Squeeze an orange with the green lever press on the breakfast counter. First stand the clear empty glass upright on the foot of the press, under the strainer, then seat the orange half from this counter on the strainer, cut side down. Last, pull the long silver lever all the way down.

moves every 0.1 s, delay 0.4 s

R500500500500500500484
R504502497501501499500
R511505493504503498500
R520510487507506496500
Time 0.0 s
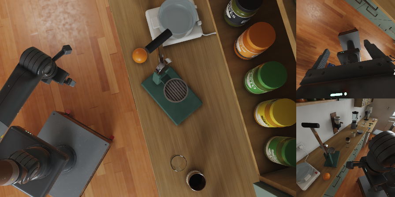C584 R420764297500600500586500449110e367716212

R527515482510508494500
R533518478511510492500
R536519475512511491500
R537521473511511490500
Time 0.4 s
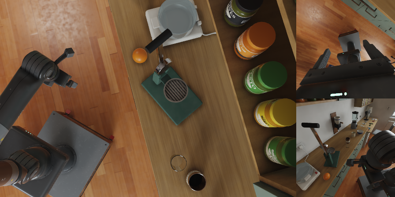C584 R422765296501600502585500448105e366715210

R537521471511511489500
R537521470510512489500
R536521470510512489500
R537521469509512489500
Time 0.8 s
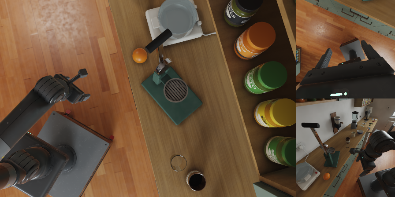C584 R435773287513598517577500436094e361715201

R537521467509513488500
R536522466508513488500
R536522465507512488500
R537522465507512488500
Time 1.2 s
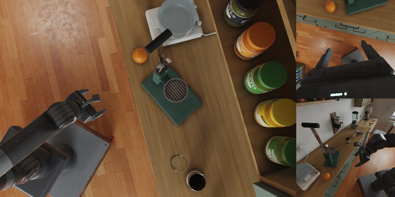C584 R451782275531591527566500425094e356716194

R537521464507512487500
R537522463506512487500
R537521462505512487500
R537520462504512487500
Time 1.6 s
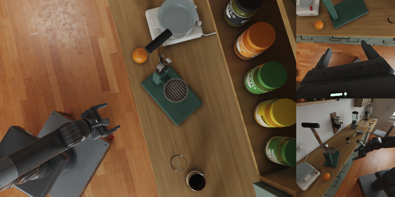C584 R466791261551581530551500414094e353717192

R537520462504512486500
R537520462504511486500
R538519460503510486500
R538518460502509487500
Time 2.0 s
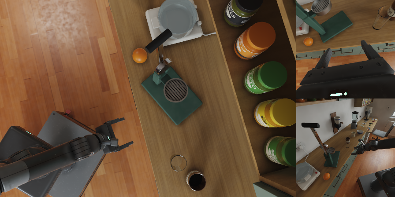C584 R483801243571565526533500406094e357716196

R538517461502509486500
R536515464502508486500
R535513465501507487500
R529510472501506489500
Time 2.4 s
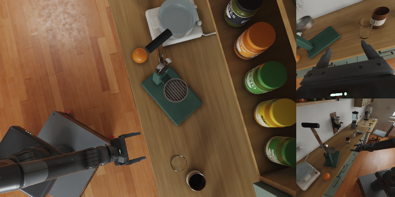C584 R499809227586548517519500402094e369715205

R520507481501504492500
R511503490
R504501495500501498500
hold
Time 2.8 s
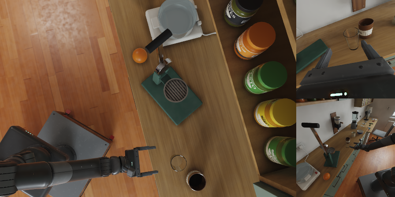C584 R514815212595531508508500400094e391719210

hold
R502501500
R509504500
R518508500
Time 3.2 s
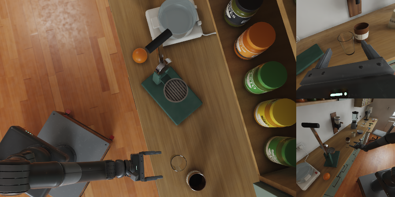C584 R518817208597525505505500400094e399722212

R527511501
R532513501
R534513501
R533512501
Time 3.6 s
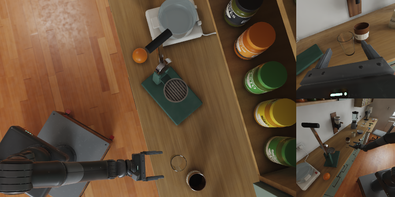C584 R520818208597526505505500400094e401723212

R528510502
R520507501
R511504501
R504501500
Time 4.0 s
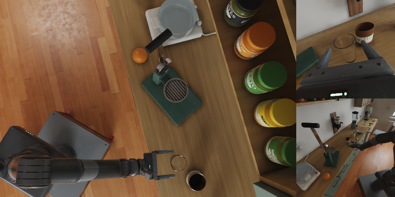C584 R532823208597526505505500400094e413728214

hold
R499499500500500500460
R499500500500500500460
R500500500500500500460
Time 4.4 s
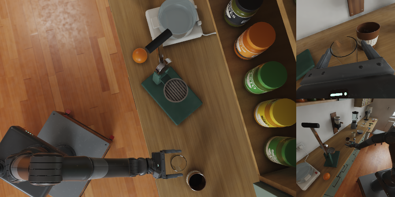C584 R541826209597526505505500400094e421733216

R500500500500500500460
R500499500500500500460
R500499500500500500460
R500499500500500500490
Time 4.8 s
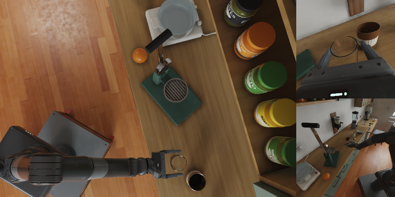C584 R541826209597526505505500400087e421733216

R500499500500500500490
R500498500500500500490
R500492500
R500486500
R500483500
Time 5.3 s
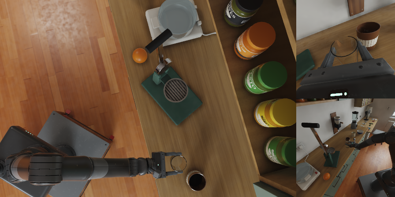C584 R541826209597526505505500400069e421733216

R500485500
R499490500
hold
hold
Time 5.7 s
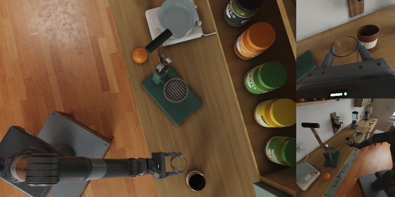C584 R541823209596526505505500400069e419732215

hold
R497499509500498500500
R494499520500495500500
R490499533500492500500
R488500543500490500500
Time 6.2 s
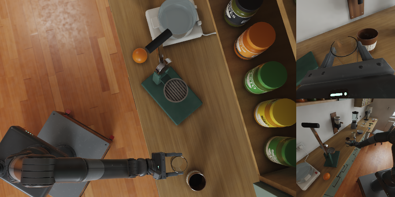C584 R541819209596526505505500400069e416730215

R487500551500489500500
R488501554500489500500
R491500555500489500500
R494500556500489500500
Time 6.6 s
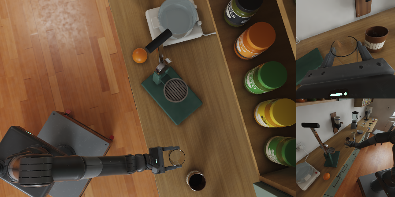C584 R538819216596526511512500401069e414729215

R496500555500490500500
R498501556500491500500
R501500556500492500500
R504500554500493500500
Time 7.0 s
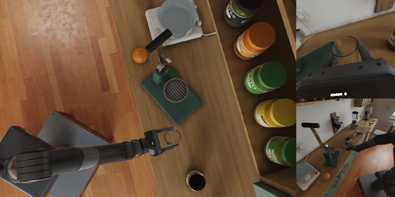C584 R533819241592526528529500404069e412729219

R506500549500494499500
R506501544500495500500
R505500537500497500500
R505499530
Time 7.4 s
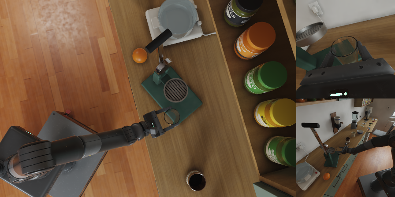C584 R533820262589526538539500408069e414730225

R504500524
R504501520
R502503513
R501505505
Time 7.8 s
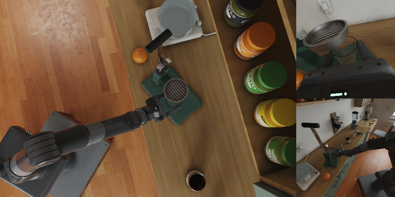C584 R536821282586526544546500411069e417734231

R500504501
hold
hold
R500500500500499500521
